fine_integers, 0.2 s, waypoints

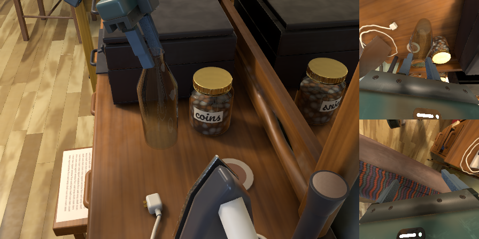R 467 26 1077, 0 0 -100, 0 100 0, 110. L 270 567 1005, 31 17 -94, -47 88 0, 35. Camera 685 248 1319, -54 51 -67, 68 73 0
46694,2554,107668,1,31413,2,11000,27008,56736,100539,-6796,27099,1270,3456

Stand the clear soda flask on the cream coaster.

46700,2549,107666,2,31413,3,11000,27210,56889,100871,-6788,27077,1276,2978
